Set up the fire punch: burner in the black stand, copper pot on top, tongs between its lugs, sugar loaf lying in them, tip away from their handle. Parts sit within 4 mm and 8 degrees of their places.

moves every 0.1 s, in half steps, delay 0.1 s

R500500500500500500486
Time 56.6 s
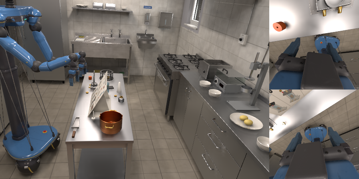C525 R380690664500600500476500403094e304655661 L372714776500600500476500403094e296676766

R515498497501500496500 L492502506500498500500
R542496493502502488500 L482504516500496500500
R555494491500502484500 L482506516
R552494491499502486500
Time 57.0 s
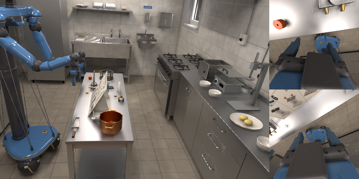C525 R386689663505600501475502403080e305653660 L370715778500600500478500403094e294676767

R535498493500502490500
R517498496
hold
hold
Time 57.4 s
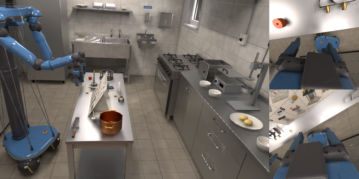C525 R392689662511599500474503403080e308650660 L370715779500600500477500403094e293677767

hold
hold
hold
B501496502
B503491504
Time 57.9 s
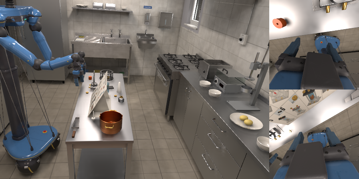C525 R392689662511599500474503403080e308650660 L369715779500600500478500403094e293677767

B505484507
B508478509
B510472512
B511467515
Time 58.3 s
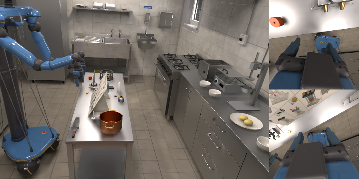C525 R394688659511599500476503403080e310650654 L369715775500600500479500402094e293677761

B513461517
B515456519
B517452521
B518447523
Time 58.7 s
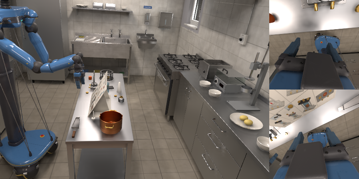C525 R398689649511599501481503402080e314650641 L367715764500600500484500401094e292677747

B520443525
B521440527
B523438528
B523436528
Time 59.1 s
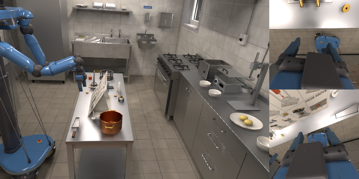C525 R405688636511599502489503401080e323650621 L366715748500600500492500400094e292677725

B524434529
B524433530
B524432531
B524432530
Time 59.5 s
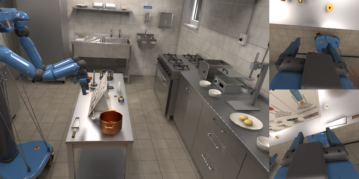C525 R415689621511599503497503400080e334650599 L366715730500600500501500400094e295677700

B524432529
B524433529
B523436529
B522438528
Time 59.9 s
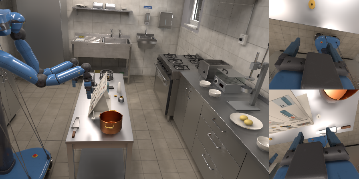C525 R425689608511599504505503400080e348650577 L367715712500600500509500400094e299677674

B521440527
B519444525
B518448523
B517452521
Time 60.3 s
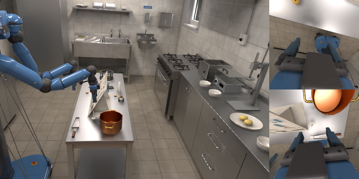C525 R438689595510599505515503401080e362650560 L371715693500600500518500402094e306677652

B515456519
B513461517
B511467515
B510473512
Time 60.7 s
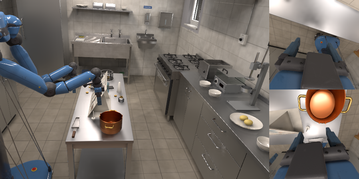C525 R447689587510599506521503402080e373650547 L374715681500600500524500403094e311677636

B507478509
B505484507
B503490504
B502496502
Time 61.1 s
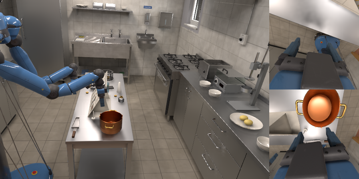C525 R452689583510599506524504403080e379650541 L376715674500600500527500404094e315677628

B500496504
B499492508
B499485514
B500478520
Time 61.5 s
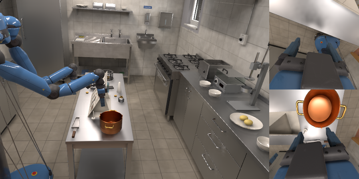C525 R452689584510599506525503403080e380650540 L375715674500600500528500404094e314677625

B500472525
B499467530
B499461536
B500456541
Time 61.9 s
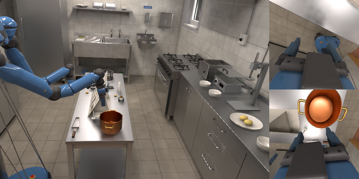C525 R452689584509599507532503405080e384650535 L368715669500600500535500406094e312677616

B500453544
B500449548
B500444552
B500441555
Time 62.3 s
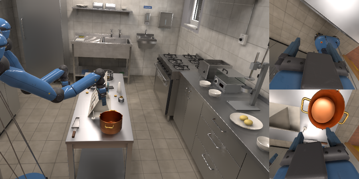C525 R452689586508599508545503411080e391650529 L358715659500600500548500412094e309677599

B500438557
B501436559
B501435561
B501434562
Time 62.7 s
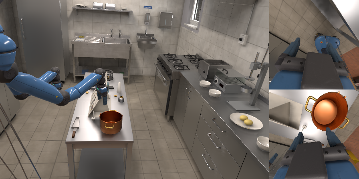C525 R452688588507599509559503420080e401650521 L346715643500600500562500422094e308677576

B501433562
B501433562
B500434562
B500436560
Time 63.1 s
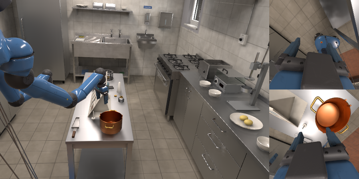C525 R451689591505599510574503432080e414650515 L337715625500600500576500435094e312677552

B501437558
B501439557
B500443554
B500446551
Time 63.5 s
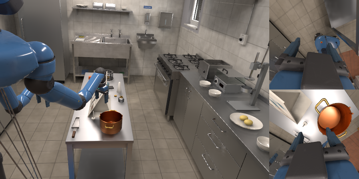C525 R450688593503599511585503447080e427650512 L331715606500600500586500450094e320677530

B500450546
B500454543
B499459538
B499464533
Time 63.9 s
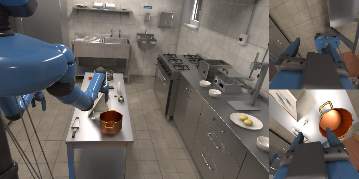C525 R449689595501599511591503460080e438650512 L329715590500600500593500463094e330677513

B499469529
B499475524
B499481518
B500487512
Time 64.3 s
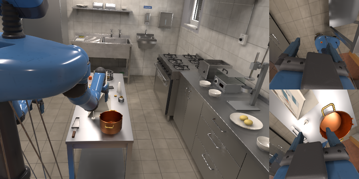C525 R448689596500599511595503468080e444650512 L330715580500600500596500471094e336677504

B500494506
B500497503
B499495504
B499490509
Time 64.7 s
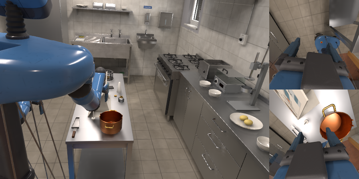C525 R447689596500599511595503470080e446650512 L329715578500600500596500474094e338677501

B498484514
B497478519
B496472524
B496467529
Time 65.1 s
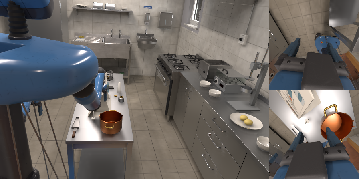C525 R446689596500599511597503474080e449650512 L329715573500600500597500478094e342677497

B496463534
B496459538
B496455541
B496451544
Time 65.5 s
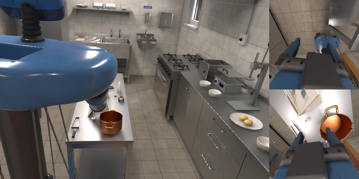C525 R445689595499599511599503484080e456650512 L331715560500600500599500488094e351677486

B495447548
B495444550
B495441552
B495439555
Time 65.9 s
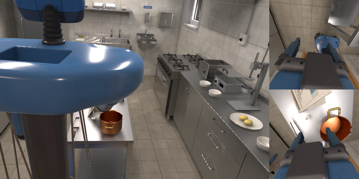C525 R444689594497599511600503499080e467650513 L336715543500600500600500502094e367677472

B494438557
B494437557
B495436557
B495436558
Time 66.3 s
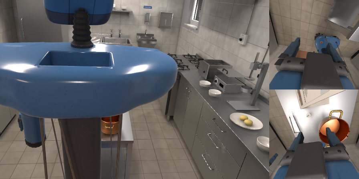C525 R443689592495599510599503516080e479650516 L345715524500600500598500519094e387677459

B495436558
B494437557
B494438555
B495440554
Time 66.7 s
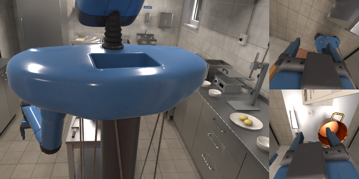C525 R442689590493599509594503533080e491650522 L358715506500600500593500536094e410677449

B495442552
B495445550
B495448547
B496452543
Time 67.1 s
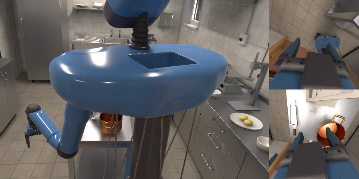C525 R441689588492599508588503547080e500650529 L372715491500600500586500550094e433677444

B495456540
B496460536
B496465532
B497470528
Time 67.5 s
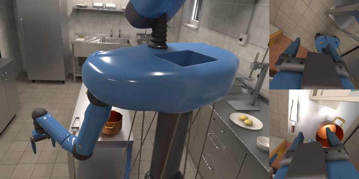C525 R441689587491599507581503558080e507650535 L384715482500600500579500561094e450677443

B497475523
B497480518
B498485513
B499491508
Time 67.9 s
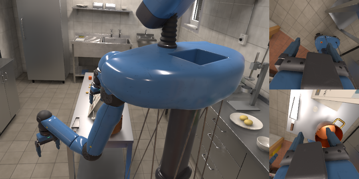C525 R441689586491599506577503563080e510650539 L391715478500600500575500566094e461677443

hold
B499497505
B498492511
B497485519
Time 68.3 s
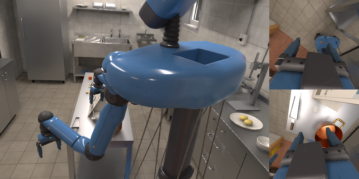C525 R440689585490599506576503565080e511650540 L393715476500600500573500568094e463677443

B495479527
B494473535
B494468542
B493463549
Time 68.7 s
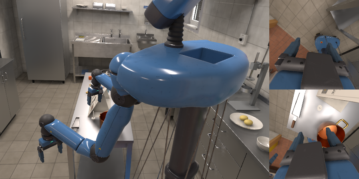C525 R437689581490599505570503571080e512650541 L399715468500600500568500573094e472677441

B492459556
B492455561
B492451566
B491447570
